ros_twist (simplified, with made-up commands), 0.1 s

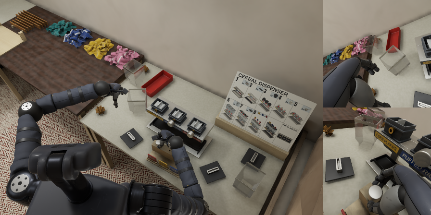R 523 -156 101, -4 42 -91, 100 9 0, 34, tips 15 21 124, 23 71 125, 6 71 125, -10 40 66, -21 39 59. L 651 69 308, 0 1 -100, -100 3 0, 77, tips 15 -1 124, 24 -92 126, 6 -93 126, -10 -40 66, -22 -39 59. Base. Camera -195 -320 1337, 61 11 -78, 12 -99 -5

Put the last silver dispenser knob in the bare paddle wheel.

right_twist: {linear: {x: 0.000, y: 0.000, z: 0.000}, angular: {x: 0.00, y: 0.00, z: 0.00}}
right_gripper: {position: 0.016}
right_thumb: {thumb_x: 0.000, thumb_y: 0.012, thumb_z: 0.000}
right_index: {index_x: 0.000, index_y: -0.015, index_z: 0.000}
right_middle: {middle_x: 0.000, middle_y: -0.015, middle_z: 0.000}
right_ring: {ring_x: 0.000, ring_y: 0.000, ring_z: 0.000}
right_little: {little_x: 0.000, little_y: 0.000, little_z: 0.000}
left_twist: {linear: {x: 0.000, y: 0.000, z: 0.000}, angular: {x: 0.00, y: 0.00, z: 0.00}}
left_gripper: {position: 0.077}
left_thumb: {thumb_x: 0.000, thumb_y: 0.000, thumb_z: 0.000}
left_index: {index_x: 0.000, index_y: 0.000, index_z: 0.000}
left_middle: {middle_x: 0.000, middle_y: 0.000, middle_z: 0.000}
left_ring: {ring_x: 0.000, ring_y: 0.000, ring_z: 0.000}
left_little: {little_x: 0.000, little_y: 0.000, little_z: 0.000}
cmd_vel: {linear: {x: 0.000, y: 0.000}, angular: {z: 0.00}}
